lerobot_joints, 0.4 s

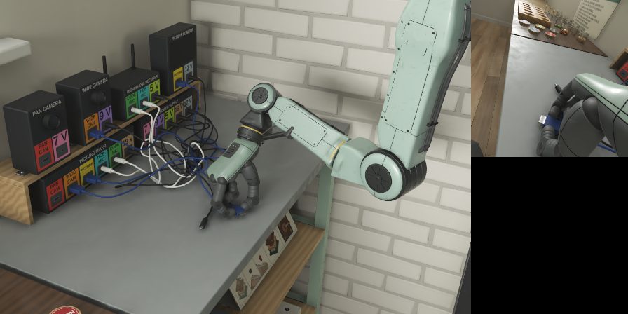R joints 20 -2 104 41 -105 -65, 419 18 -1, -22 13 -97, 51 86 0, 6, tips 23 38 128, 24 72 131, 8 54 76, -14 51 68. Torso joints 693. Base. Camera -47 1004 707, 39 -80 -46, -90 -45 2
{"j1.pos": 20.4, "j2.pos": -1.7, "j3.pos": 104.1, "j4.pos": 40.6, "j5.pos": -105.1, "j6.pos": -64.8, "grip.pos": 5, "thumb_x.pos": 23.0, "thumb_y.pos": 37.9, "thumb_z.pos": 128.2, "index_x.pos": 24.0, "index_y.pos": 72.5, "index_z.pos": 130.9, "middle_x.pos": 8.2, "middle_y.pos": 53.8, "middle_z.pos": 76.1, "ring_x.pos": -13.6, "ring_y.pos": 51.0, "ring_z.pos": 67.5, "t1.pos": 693.2, "forward.pos": 0.0, "left.pos": 0.0, "turn_left.pos": 0.0}

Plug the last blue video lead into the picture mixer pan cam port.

{"j1.pos": 18.9, "j2.pos": -2.4, "j3.pos": 109.3, "j4.pos": 41.0, "j5.pos": -104.7, "j6.pos": -57.4, "grip.pos": 0, "thumb_x.pos": 24.0, "thumb_y.pos": 51.8, "thumb_z.pos": 122.2, "index_x.pos": 26.9, "index_y.pos": 58.4, "index_z.pos": 122.9, "middle_x.pos": 8.2, "middle_y.pos": 54.8, "middle_z.pos": 73.1, "ring_x.pos": -13.6, "ring_y.pos": 52.2, "ring_z.pos": 65.4, "t1.pos": 693.4, "forward.pos": 0.0, "left.pos": 0.0, "turn_left.pos": 0.0}
